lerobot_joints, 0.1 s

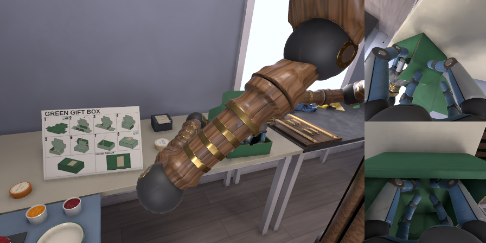R joints 45 58 -106 109 57 -76 -60, 555 -51 25, 2 19 -98, -63 77 13, 38, tips 0 -28 179, 30 0 179, 0 30 179, -30 0 179. L joints 92 50 -118 121 73 -46 -60, 534 133 99, 32 -73 -60, 9 66 -75, 27, tips 0 22 179, 70 0 179, 0 -24 181, -80 0 179. Torso joints 397. Base. Camera -239 662 632, 84 -32 -44, -34 -94 4
{"right_j1.pos": 45.4, "right_j2.pos": 57.9, "right_j3.pos": -106.1, "right_j4.pos": 109.1, "right_j5.pos": 57.2, "right_j6.pos": -76.4, "right_j7.pos": -60.0, "right_grip.pos": 20, "right_thumb_x.pos": 0.0, "right_thumb_y.pos": -28.1, "right_thumb_z.pos": 178.5, "right_index_x.pos": 30.0, "right_index_y.pos": 0.5, "right_index_z.pos": 178.9, "right_middle_x.pos": -0.1, "right_middle_y.pos": 29.7, "right_middle_z.pos": 178.8, "right_ring_x.pos": -29.9, "right_ring_y.pos": 0.1, "right_ring_z.pos": 179.1, "left_j1.pos": 92.4, "left_j2.pos": 50.4, "left_j3.pos": -118.4, "left_j4.pos": 121.2, "left_j5.pos": 73.3, "left_j6.pos": -45.8, "left_j7.pos": -60.0, "left_grip.pos": 14, "left_thumb_x.pos": 0.0, "left_thumb_y.pos": 22.3, "left_thumb_z.pos": 178.9, "left_index_x.pos": 69.8, "left_index_y.pos": -0.3, "left_index_z.pos": 179.0, "left_middle_x.pos": 0.2, "left_middle_y.pos": -24.3, "left_middle_z.pos": 180.6, "left_ring_x.pos": -79.9, "left_ring_y.pos": 0.2, "left_ring_z.pos": 178.9, "t1.pos": 396.6, "forward.pos": 0.0, "left.pos": 0.0, "turn_left.pos": 0.0}

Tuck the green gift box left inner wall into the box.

{"right_j1.pos": 46.2, "right_j2.pos": 56.9, "right_j3.pos": -107.2, "right_j4.pos": 108.1, "right_j5.pos": 56.7, "right_j6.pos": -74.6, "right_j7.pos": -61.2, "right_grip.pos": 25, "right_thumb_x.pos": 0.0, "right_thumb_y.pos": -38.9, "right_thumb_z.pos": 183.1, "right_index_x.pos": 61.0, "right_index_y.pos": -1.9, "right_index_z.pos": 187.6, "right_middle_x.pos": -0.1, "right_middle_y.pos": 30.2, "right_middle_z.pos": 178.9, "right_ring_x.pos": -29.8, "right_ring_y.pos": 0.0, "right_ring_z.pos": 179.1, "left_j1.pos": 89.3, "left_j2.pos": 49.4, "left_j3.pos": -118.4, "left_j4.pos": 124.2, "left_j5.pos": 61.1, "left_j6.pos": -49.4, "left_j7.pos": -50.5, "left_grip.pos": 14, "left_thumb_x.pos": 0.0, "left_thumb_y.pos": 22.7, "left_thumb_z.pos": 178.7, "left_index_x.pos": 70.1, "left_index_y.pos": -0.3, "left_index_z.pos": 179.1, "left_middle_x.pos": 1.1, "left_middle_y.pos": -24.6, "left_middle_z.pos": 181.1, "left_ring_x.pos": -79.9, "left_ring_y.pos": 0.3, "left_ring_z.pos": 178.9, "t1.pos": 395.3, "forward.pos": 0.0, "left.pos": 0.0, "turn_left.pos": 0.0}
